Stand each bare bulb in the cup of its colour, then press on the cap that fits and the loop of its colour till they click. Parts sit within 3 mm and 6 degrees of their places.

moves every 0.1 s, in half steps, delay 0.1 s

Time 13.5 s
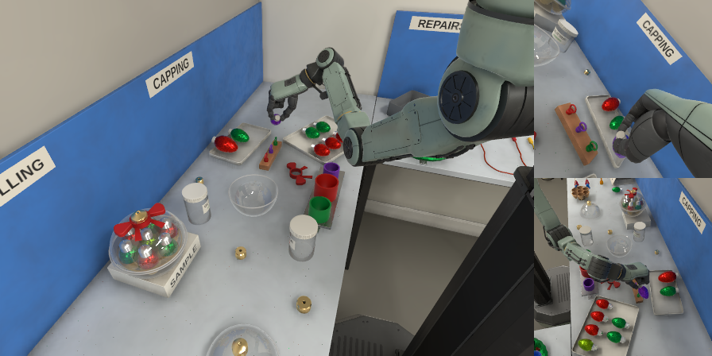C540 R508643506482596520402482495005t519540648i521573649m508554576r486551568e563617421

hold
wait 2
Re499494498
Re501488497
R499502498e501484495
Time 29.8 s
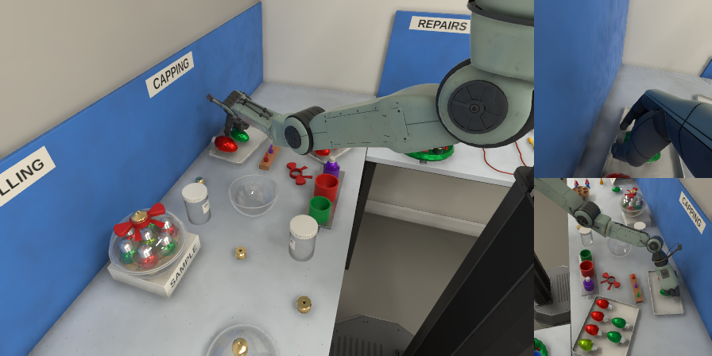C540 R462668524461589521548500588015t520532648i520580650m508552589r486548580e524603416

Rt500503500i500496500
Rt500504500i500496500
Ri500496500
Rt500504500i501495500
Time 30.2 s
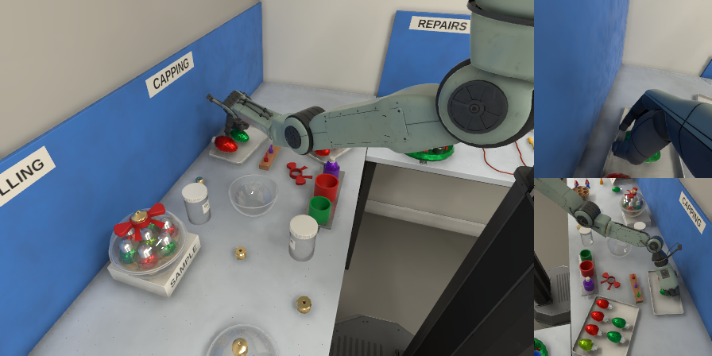C540 R462668524461589521548500588009t520535649i521576650m508552589r486548580e524603416

Rt500502499i500497499
Rt501506498i501494498m500500498r500500497
Rt501509497i501491497m500500496r500500496
hold
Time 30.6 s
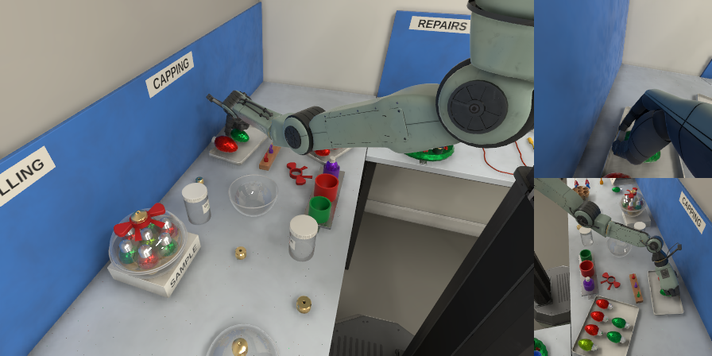C540 R462668524461589521548500588008t520536648i521574650m508552588r486548578e524603416

R500498500500498500500t500509498m500500496r500500496
R500488500500496500500m500500496
R500476500500494500500m500500496r500500497
R504476500500484500500t501509498m500500496r500501497
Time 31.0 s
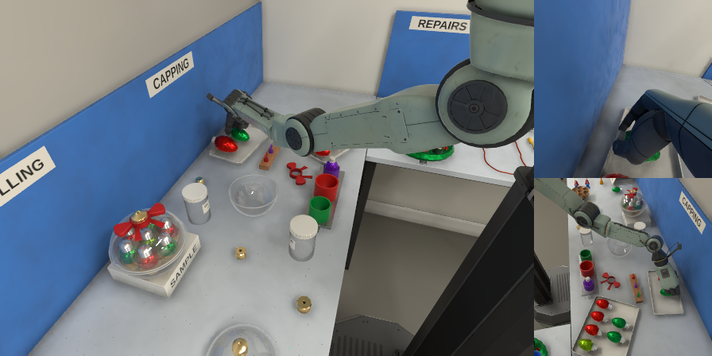C540 R462666524460589521546500589007t519537648i521574650m508552583r486548574e525603416

R509484499500472500500
R514490496500466500500m500500496r500501497
R516492495500464500500
R519494496500464500500m500501497r500501497
